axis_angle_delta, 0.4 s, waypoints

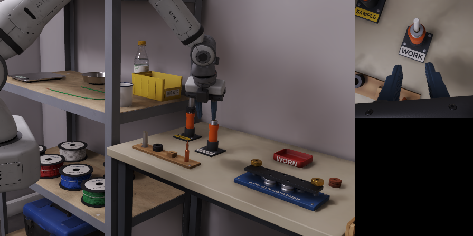R 684 31 141, 29 29 -91, 70 -71 0, 33. Base. Camera 30 -1004 449, 45 85 -26, 89 -46 5

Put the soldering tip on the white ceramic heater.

position: -10.1 -4.9 -4.8; rotation: 0.03 0.02 -1.00 4.8; gripper: 4.2
